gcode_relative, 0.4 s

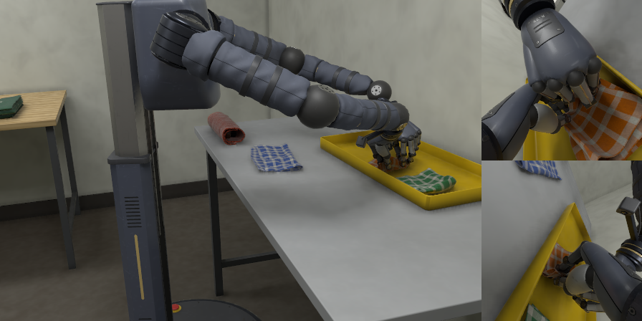R 605 71 31, 35 21 -91, -37 93 7, 0, tips 14 35 125, 24 47 125, 7 50 127, -10 43 56, -22 42 51. L 668 94 32, 21 4 -98, -33 94 -4, 0, tips 18 -37 125, 25 -51 126, 6 -48 124, -10 -43 56, -22 -42 51. Base. Camera 236 -1345 530, -4 95 -32, 100 3 -4

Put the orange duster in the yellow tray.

T1 G91 G1 X1.6 Y-4.4 Z0.5
T1 M100 (thumb) -1.8 -8.3 6.5
T1 M100 (index) 2.9 7.6 4.3
T1 M100 (middle) 1.4 7.5 4.0
T1 M100 (ring) -0.4 -0.6 1.1
T2 G91 G1 X1.6 Y-5.2 Z0.9
T2 M100 (thumb) -0.9 8.0 6.6
T2 M100 (index) 1.3 -5.6 3.4
T2 M100 (middle) 0.7 -6.6 3.8
T2 M100 (ring) 0.3 -0.2 1.2
